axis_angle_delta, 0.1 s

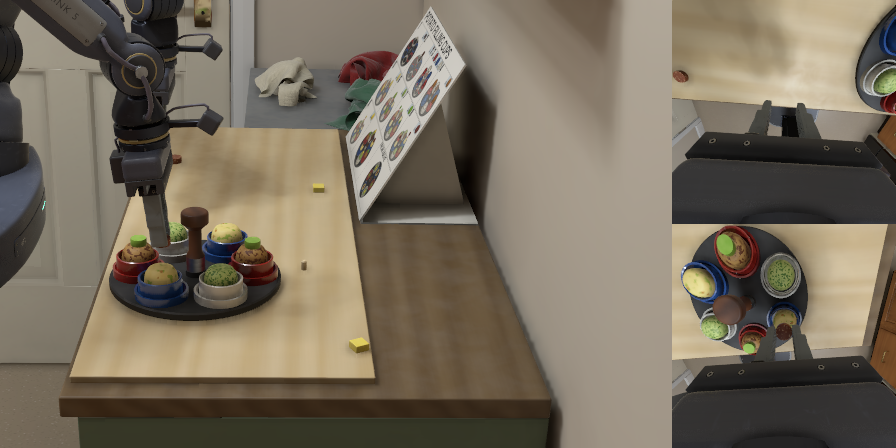R 387 -225 114, 12 0 -99, -1 -100 0, 22. L 354 105 128, 0 0 -100, -1 -100 0, 35. Base. Camera 532 -1518 682, 6 92 -39, 100 -5 3

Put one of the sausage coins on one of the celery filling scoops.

right position: -0.1 0.1 -0.3; rotation: 0.50 0.85 -0.15 0.2; gripper: 2.0
left position: 0.2 5.3 -0.3; rotation: 0.98 0.21 0.03 0.4
base: 0.0 0.0 0.0
